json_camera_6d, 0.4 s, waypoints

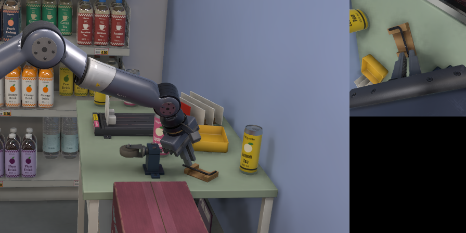R 41 119 1623, 29 72 63, -55 66 -51, 9. Base. Camera 712, 8 -94 -34
{"arm": {"position": [0.041, 0.119, 1.623], "rotation": [0.786, 0.198, -0.585, -0.548, 0.661, -0.512], "gripper": 0.009}, "base": [0.000, 0.000, 0.000]}

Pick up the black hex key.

{"arm": {"position": [0.056, 0.146, 1.644], "rotation": [0.781, 0.197, -0.593, -0.551, 0.664, -0.505], "gripper": 0.009}, "base": [0.000, 0.000, 0.000]}
